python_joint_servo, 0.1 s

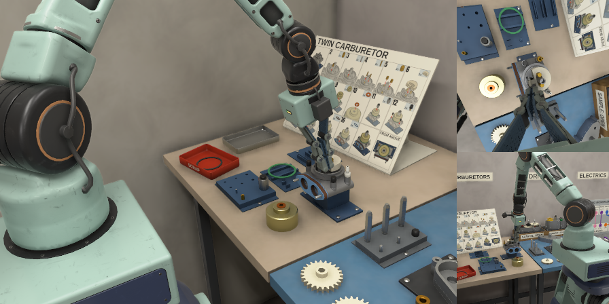R joints 55 41 -27 108 34 24 76, 142 -531 136, 0 -25 -97, 0 -97 25, 1. Torso joints 434. Base. Camera -539 -2 610, 81 -37 -46, -45 -89 -9
arm.servo_j([0.954, 0.711, -0.478, 1.881, 0.595, 0.420, 1.323])
arm.gripper.move(0.001)
torso.move(0.434)
base.move(0.000, 0.000, 0.000)

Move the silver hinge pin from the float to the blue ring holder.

arm.servo_j([0.974, 0.706, -0.471, 1.888, 0.597, 0.416, 1.304])
arm.gripper.move(0.000)
